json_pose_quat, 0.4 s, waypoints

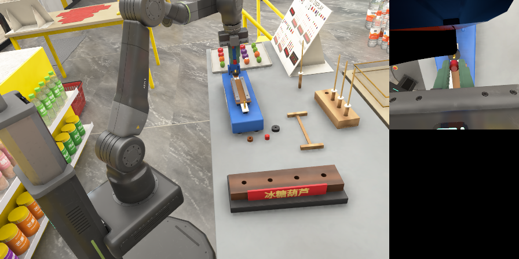R 647 2 145, 0 0 -100, 72 -69 0, 15. Base. Camera -206 -726 664, 50 63 -60, 70 -70 -15
{"arm": {"position": [0.647, 0.002, 0.145], "rotation": [0.000, 0.920, 0.392, -0.002], "gripper": 0.015}, "base": [0.000, 0.000, 0.000]}

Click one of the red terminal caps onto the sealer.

{"arm": {"position": [0.647, 0.002, 0.136], "rotation": [0.000, 0.920, 0.392, -0.001], "gripper": 0.000}}
